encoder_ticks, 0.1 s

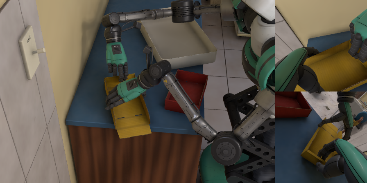R joints 85 27 -60 65 100 -87 -70, 599 -89 43, 0 0 -100, -22 98 0, 7, tips 15 40 122, 23 62 125, 6 62 125, -10 40 63, -21 39 57. L joints 49 19 -34 111 19 -89 59, 581 46 42, 6 -34 -94, -98 -19 1, 96, tips 17 21 118, 21 -113 120, 4 -112 122, -12 -116 116, -31 -124 84. Torso joints 146. Base. Camera 554 1113 981, -1 -76 -65, -100 2 -1
3012,2357,1368,2786,3183,1055,1255,7,15,40,122,23,62,125,6,62,125,-10,40,63,-21,39,57,2603,2263,1664,3307,2266,1033,2719,96,17,21,118,21,-113,120,4,-112,122,-12,-116,116,-31,-124,84,146,0,0,2048

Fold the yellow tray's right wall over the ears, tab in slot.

3011,2357,1368,2783,3182,1055,1253,13,15,33,124,24,61,125,6,61,125,-10,40,65,-22,39,59,2604,2262,1666,3301,2271,1031,2717,96,15,6,123,19,-106,122,4,-102,124,-12,-116,116,-31,-124,84,146,0,0,2048
